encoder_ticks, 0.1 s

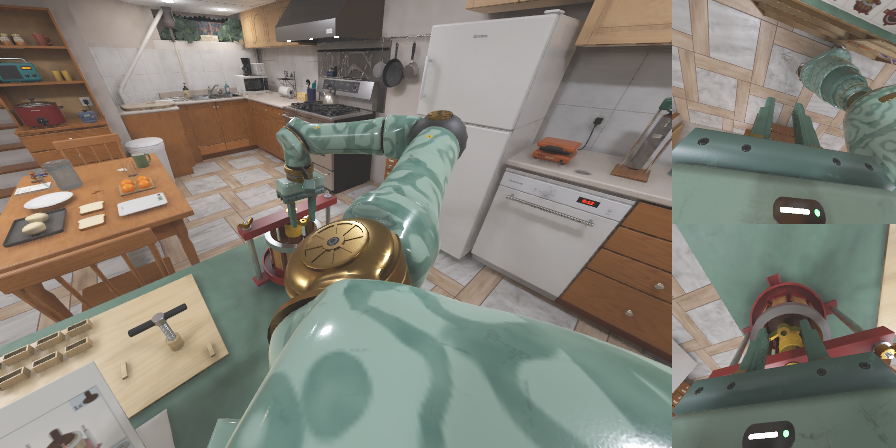R joints 75 123 -78 107 -110 99 5, 182 -621 236, 1 2 -100, 78 63 2, 44. L joints 123 59 -96 119 154 -123 62, 376 263 350, -1 0 -100, -66 -75 0, 26. Torso joints 390. Base. Head -86 35. Camera 55 -88 595, 6 -82 -57, -100 -7 0
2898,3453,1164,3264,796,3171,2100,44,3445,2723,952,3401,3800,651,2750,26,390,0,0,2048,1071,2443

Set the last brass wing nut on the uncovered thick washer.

2852,3452,1207,3109,814,3213,1942,34,3446,2722,952,3400,3801,650,2750,26,390,0,0,2048,1071,2443
